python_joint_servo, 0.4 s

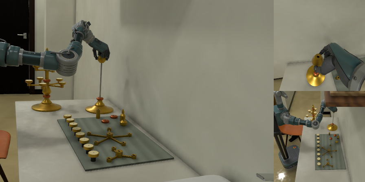R joints 80 45 -53 88 40 -92 95, 698 -269 319, 43 27 -86, 53 -85 0, 28, tips 13 17 124, 15 75 126, 7 45 63, -10 43 56, -22 41 51. Torso joints 631. Base. Camera -601 -1403 495, 81 55 -20, 57 -82 7
arm.servo_j([1.391, 0.778, -0.919, 1.530, 0.699, -1.614, 1.656])
arm.gripper.move(0.028)
arm.move_thumb(0.013, 0.017, 0.124)
arm.move_index(0.015, 0.075, 0.126)
arm.move_middle(0.007, 0.045, 0.063)
arm.move_ring(-0.010, 0.043, 0.056)
arm.move_little(-0.022, 0.041, 0.051)
torso.move(0.631)
base.move(0.000, 0.000, 0.000)

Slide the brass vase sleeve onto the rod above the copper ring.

arm.servo_j([1.255, 0.808, -0.926, 1.576, 0.644, -1.522, 1.717])
arm.gripper.move(0.014)
arm.move_thumb(0.016, 0.039, 0.119)
arm.move_index(0.017, 0.053, 0.120)
arm.move_little(-0.021, 0.041, 0.051)
